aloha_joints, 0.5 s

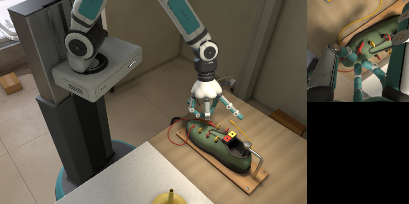R joints -19 19 123 -32 30 146, 533 93 106, 26 -19 -95, -21 -97 14, 16, tips 0 -16 133, 113 -37 129, 9 13 133, -9 13 132, -112 -37 130. Torso joints 736. Base. Camera 730 -590 825, -39 61 -69, 84 54 0
[-0.330, 0.337, 2.153, -0.551, 0.525, 2.552, 0.10, 0.000, -0.016, 0.133, 0.113, -0.037, 0.129, 0.009, 0.013, 0.133, -0.009, 0.013, 0.132, -0.112, -0.037, 0.130, 0.736, 0.000, 0.000, 0.000]

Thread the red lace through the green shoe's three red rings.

[-0.422, 0.395, 2.141, -0.867, 0.615, 2.593, 0.10, 0.000, -0.016, 0.133, 0.113, -0.037, 0.129, 0.009, 0.013, 0.133, -0.009, 0.013, 0.132, -0.113, -0.036, 0.130, 0.736, 0.000, 0.000, 0.000]
